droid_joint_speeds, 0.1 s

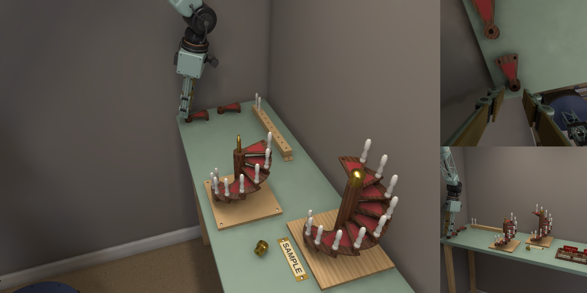R joints -21 60 82 14 50 35, 796 365 59, -24 10 -97, -40 -92 1, 44. Torso joints 270. Base. Camera 696 -617 652, 17 76 -63, 96 -27 -7

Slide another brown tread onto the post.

[0.00, 0.09, -0.01, 0.02, -0.08, -0.03, 0.75, 0.000, 0.000, 0.000, 0.00]
